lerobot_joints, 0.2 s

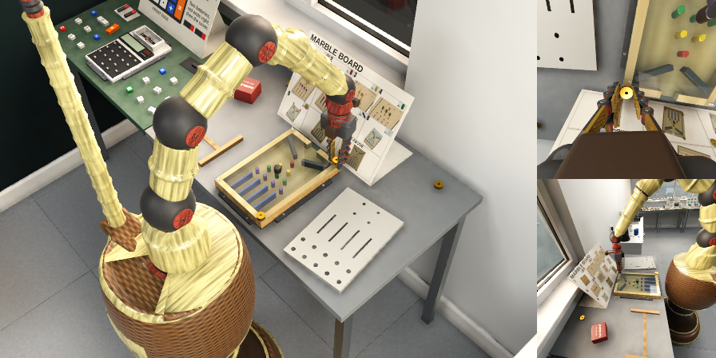R joints 4 20 33 91 0 36 167, 592 -35 67, 1 0 -100, -15 99 0, 23. Torso joints 162. Camera -386 -840 1499, 42 48 -77, 71 -70 -5
{"j1.pos": 3.8, "j2.pos": 19.7, "j3.pos": 33.1, "j4.pos": 90.9, "j5.pos": 0.4, "j6.pos": 35.7, "j7.pos": 166.9, "grip.pos": 18, "t1.pos": 161.9}

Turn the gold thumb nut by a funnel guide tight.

{"j1.pos": 3.8, "j2.pos": 19.8, "j3.pos": 33.1, "j4.pos": 90.8, "j5.pos": 0.4, "j6.pos": 35.7, "j7.pos": 166.5, "grip.pos": 29, "t1.pos": 161.9}
